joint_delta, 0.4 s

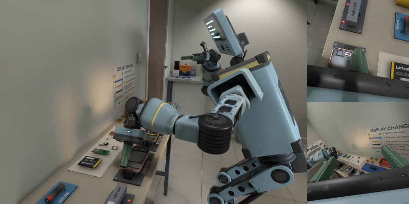R joints 91 23 -21 139 -119 75 35, 415 -39 369, 50 86 -7, 85 -51 -11, 110. L joints -8 81 37 107 -132 109 113, 336 672 50, -19 60 -78, 95 30 0, 0. Torso joints 373. Base. Camera -43 1112 459, 50 -81 -30, -85 -53 4

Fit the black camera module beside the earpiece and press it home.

R502500501500501501501500 L509496514503508517486500 B500500500
